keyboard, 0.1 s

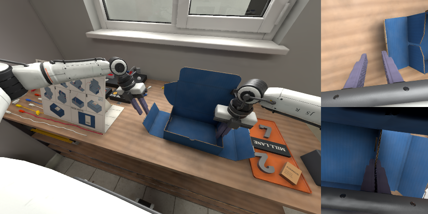R 275 463 270, 0 100 1, 94 0 -33, 2. L -87 438 393, 30 95 -6, 90 -30 -32, 36. Base. Camera 1276, 0 71 70, 100 0 0

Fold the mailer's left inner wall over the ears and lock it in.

R> x2 L> d9 r12 s5 i2 q1 l2 z7
